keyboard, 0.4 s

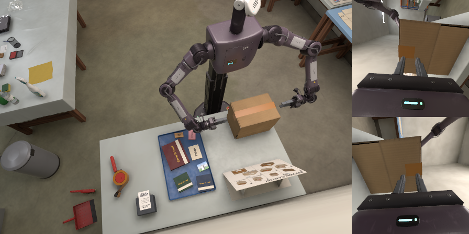R 219 1300 613, 97 0 24, 0 -100 0, 28. L 638 1302 715, -97 -1 -24, -1 100 0, 27. Base. Camera 1492, -9 89 45, 99 10 0

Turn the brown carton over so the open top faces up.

R> d7 f23 w2 L> a10 f21 s2
